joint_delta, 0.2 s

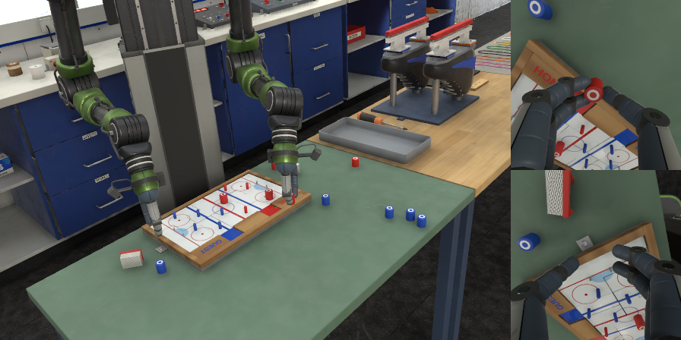R joints -19 -23 113 -9 -55 -163, 359 -137 70, -6 1 -100, -99 -9 6, 40, tips 0 -29 145, 12 28 146, -12 28 147. L joints 0 -17 111 16 -61 151, 401 198 80, -5 3 -100, 90 -43 -6, 11, tips 0 14 144, 12 -15 146, -12 -12 146. Torso joints 709. Base. Camera 1386 -126 693, -86 21 -46, 29 95 -10

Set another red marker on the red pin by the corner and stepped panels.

R589523472488507503501t500500500i500501500m500500500 L380456529502513507489t500490496i500509497m500509497 B500500500
